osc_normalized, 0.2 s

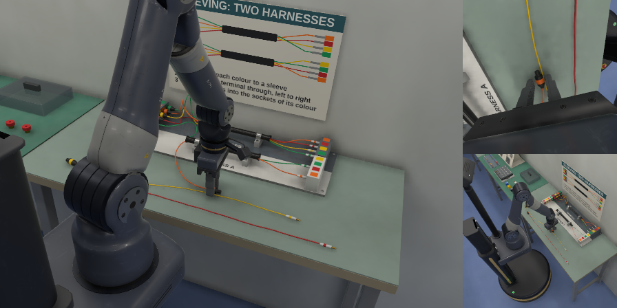R 384 -38 17, 0 0 -100, -98 -19 0, 25. Base. Camera -380 -430 691, 76 34 -55, 44 -89 6

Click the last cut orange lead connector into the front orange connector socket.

[-0.003, -0.005, -0.006, 0.001, -0.012, 0.000, 0.99, 0.000, 0.000, 0.000]
